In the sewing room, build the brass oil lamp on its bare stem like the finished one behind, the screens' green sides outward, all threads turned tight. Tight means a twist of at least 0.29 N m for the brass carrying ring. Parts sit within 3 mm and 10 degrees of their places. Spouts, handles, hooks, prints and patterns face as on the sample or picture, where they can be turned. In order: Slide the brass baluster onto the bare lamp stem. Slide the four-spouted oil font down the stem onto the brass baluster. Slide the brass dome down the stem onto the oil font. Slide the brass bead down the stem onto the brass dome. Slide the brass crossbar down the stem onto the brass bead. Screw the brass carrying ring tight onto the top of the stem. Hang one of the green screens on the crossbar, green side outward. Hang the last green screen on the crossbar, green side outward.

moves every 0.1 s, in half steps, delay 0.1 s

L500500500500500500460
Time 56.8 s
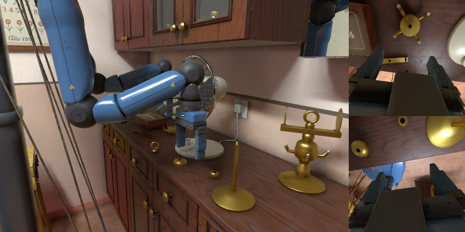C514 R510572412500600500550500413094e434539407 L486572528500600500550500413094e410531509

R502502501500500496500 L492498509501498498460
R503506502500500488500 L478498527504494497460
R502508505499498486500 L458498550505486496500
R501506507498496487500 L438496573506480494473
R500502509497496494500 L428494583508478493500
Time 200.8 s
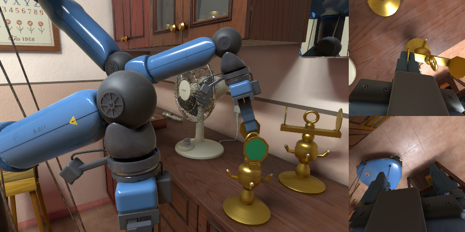C514 R488574320508599494515493401094e410539345 L550549395533594493480499402005e458510428

L498506500
L498508500
L500508500
L500506500
hold
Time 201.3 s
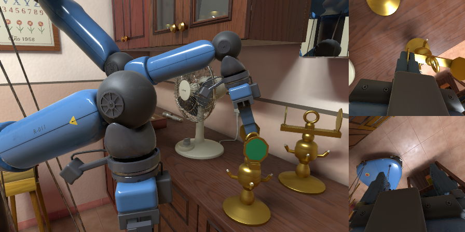C514 R488574320508599494515493401094e410539345 L550551395533594493480500402005e457510428

hold
L500502500500500500519
hold
hold
hold
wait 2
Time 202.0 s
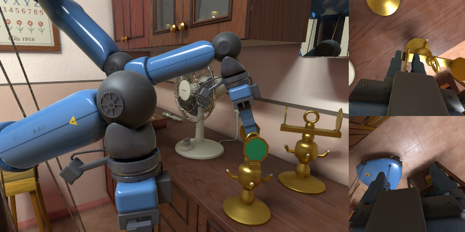C514 R488574320508599494515493401094e410539345 L550551395533594493480500402024e457511428

L496492502
L494478501
L492462501
L490448501
L492436497498500498535
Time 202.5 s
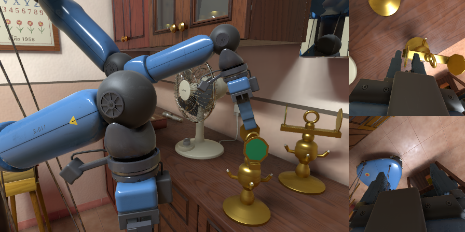C514 R488574320508599494515493401094e410539345 L549545396533594493480499402024e457511428

L497426492494502495500
L500422486492504495500
L504424484490504495500
L508422483489504493500
L508418483489504491500
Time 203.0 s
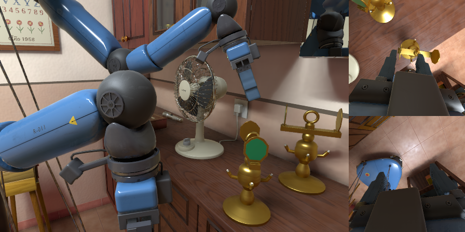C514 R488574320508599494515493401094e410539345 L548527393537592487477495403043e460508427

L506416481489504491500
L506420481491504491500
L506432485491504493500
L503448488492504495500
L503466492
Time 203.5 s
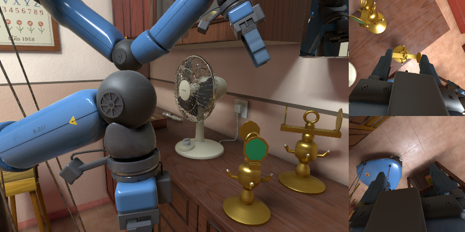C514 R488574320508599494515493401094e410539345 L550504388544587476473487405059e464501426

L502486496498502498500
hold
hold
hold
hold
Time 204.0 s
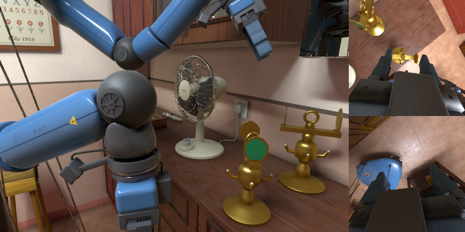C514 R488574320508599494515493401094e410539345 L551501387545586474471486405059e466500425

hold
hold
hold
hold
hold
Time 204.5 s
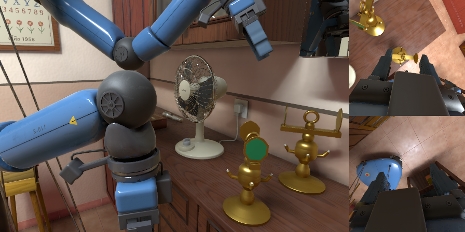C514 R488574320508599494515493401094e410539345 L551502387545586474471486405059e466500425

done
